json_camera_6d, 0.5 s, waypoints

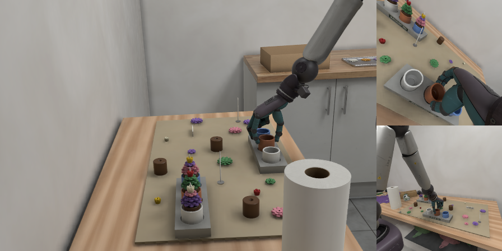R 242 40 1278, 5 93 36, -100 5 1, 43, tips 15 16 124, 24 75 125, 6 75 125, -10 43 56, -22 41 51. Base. Camera 575, -5 -93 -36
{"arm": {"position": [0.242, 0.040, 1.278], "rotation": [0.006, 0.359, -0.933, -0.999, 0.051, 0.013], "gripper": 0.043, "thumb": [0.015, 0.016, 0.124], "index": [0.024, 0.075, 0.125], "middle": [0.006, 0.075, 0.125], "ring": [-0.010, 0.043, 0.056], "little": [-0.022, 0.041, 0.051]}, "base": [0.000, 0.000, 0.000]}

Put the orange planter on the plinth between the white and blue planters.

{"arm": {"position": [0.242, 0.047, 1.281], "rotation": [0.006, 0.359, -0.933, -0.999, 0.050, 0.013], "gripper": 0.053, "thumb": [0.015, 0.010, 0.124], "index": [0.024, 0.080, 0.125], "middle": [0.006, 0.080, 0.126], "ring": [-0.010, 0.042, 0.056], "little": [-0.021, 0.040, 0.052]}, "base": [0.000, 0.000, 0.000]}
